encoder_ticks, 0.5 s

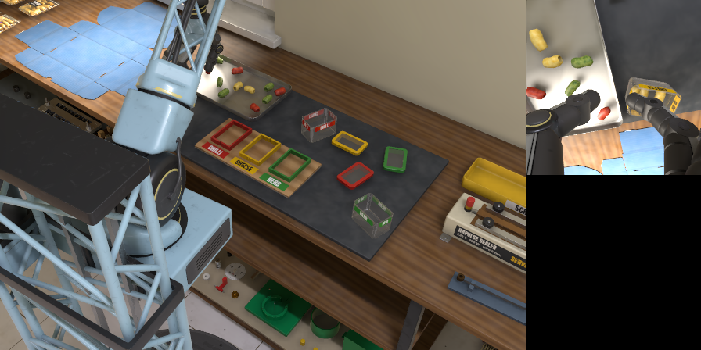R joints -6 50 33 92 -33 48 -106, 699 342 124, -1 0 -100, -93 37 1, 33, tips 0 -29 176, 30 124 157, 0 27 178, -30 125 157. Torso joints 488. Base. Camera -445 -563 1119, 61 37 -70, 52 -86 0
1980,2616,2420,3098,1673,2599,838,33,0,-29,176,30,124,157,0,27,178,-30,125,157,488,0,0,2048

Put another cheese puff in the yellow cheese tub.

2074,2664,2442,3025,1634,2633,621,33,0,-29,176,30,125,157,0,27,178,-30,125,157,488,0,0,2048
